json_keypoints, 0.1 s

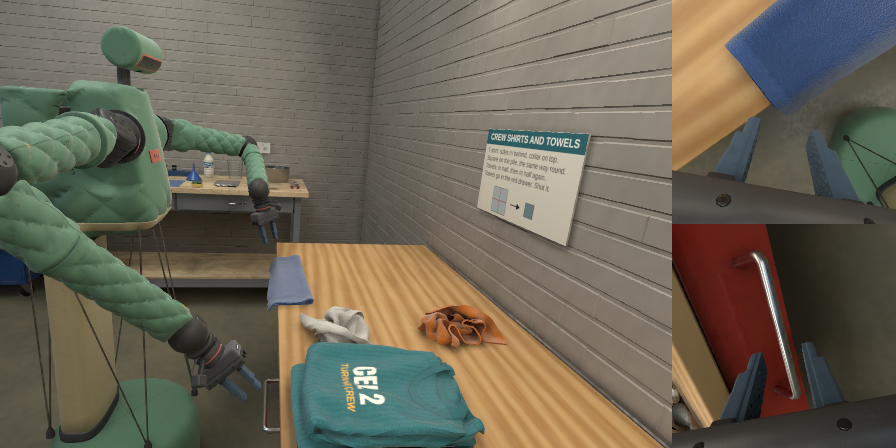R 498 -596 745, 67 0 -75, -75 0 -67, 34. L 535 184 896, 24 -6 -97, -73 -66 -15, 44. Base. Camera 542 -1461 1387, 16 96 -24, 99 -14 7
{"right": {"points": [418.2, -596.6, 834.8, 518.4, -596.3, 763.3, 478.0, -596.1, 727.2]}, "left": {"points": [505.8, 191.1, 1012.1, 511.6, 163.0, 891.3, 558.7, 205.6, 900.6]}, "base": [0.0, 0.0, 0.000]}

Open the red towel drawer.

{"right": {"points": [426.8, -596.1, 822.1, 526.9, -596.0, 750.7, 486.5, -596.0, 714.6]}, "left": {"points": [524.8, 190.5, 1011.4, 527.9, 158.6, 891.0, 569.5, 211.0, 896.9]}}
